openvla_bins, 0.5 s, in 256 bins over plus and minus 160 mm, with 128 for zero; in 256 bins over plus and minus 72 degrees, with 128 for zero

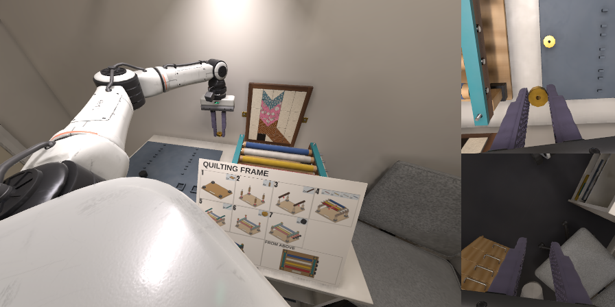R 426 298 1, 0 76 65, -6 -65 76, 34. L -50 -91 697, 0 77 64, -99 -7 8, 26. Base. Head 49 40. Camera 552, 0 -77 -64

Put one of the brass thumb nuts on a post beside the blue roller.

128 128 128 128 128 128 68 203 116 135 128 136 134 0 128 128 128 128 128
